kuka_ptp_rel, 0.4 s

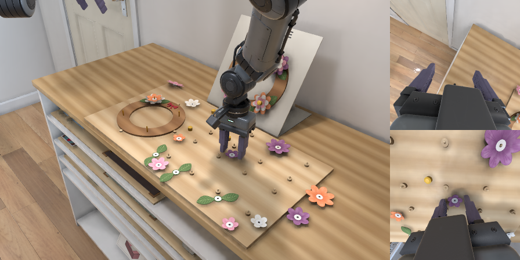R joints -27 60 -28 100 -35 -35 85, 161 -407 31, 0 0 -100, -7 -100 0, 44. L joints 5 2 30 99 -53 -75 24, 508 380 222, 45 0 -89, 0 -100 0, 94. Torso joints 786. Base. Camera -539 -684 612, 72 40 -57, 49 -87 0

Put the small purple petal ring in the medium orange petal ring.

R: PTP_REL {A1 0.41, A2 -0.64, A3 -0.30, A4 -0.95, A5 0.30, A6 0.15, A7 -0.80}
R: GRIP(31.8)
